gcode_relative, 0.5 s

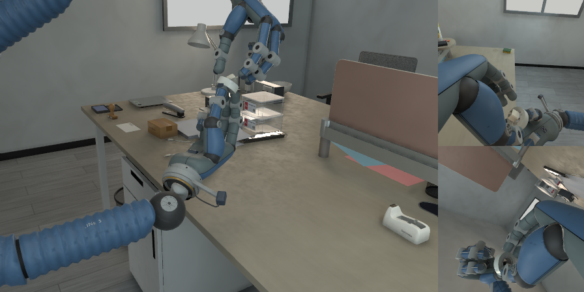R 774 351 385, 7 40 91, 18 90 -41, 29, tips 26 47 198, 41 102 199, 12 103 200, -18 64 106. L 789 378 451, -30 -46 -84, -87 49 5, 63, tips 26 -31 198, 42 -120 199, 11 -119 199, -19 -65 107. Camera 968 -557 625, -21 91 -37, 97 23 2

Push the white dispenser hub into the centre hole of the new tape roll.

T1 G91 G1 X0.0 Y0.0 Z0.0 A0.0 B0.0 C0.0 S13.7
T2 G91 G1 X0.8 Y-1.6 Z-1.4 A-0.1 B0.5 C0.0 S62.4
T2 M100 (index) 0.0 1.1 0.0
T2 M100 (middle) 0.0 1.1 0.0
